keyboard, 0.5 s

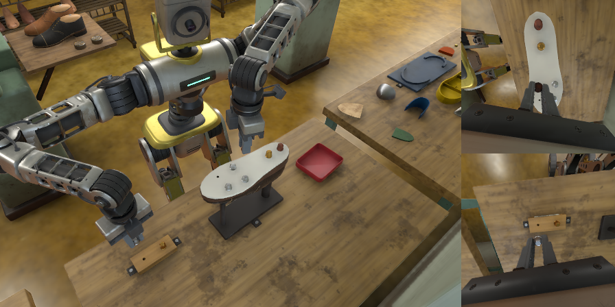R -229 730 375, 1 100 0, 71 0 70, 16. L 39 585 554, 0 100 -1, 27 -1 -96, 14. Base. Camera 862, 0 74 67, 100 -1 0

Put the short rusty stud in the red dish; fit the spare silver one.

R> d25 r112 w17 q50 x16 L> d98 r1 w60 e21 x14
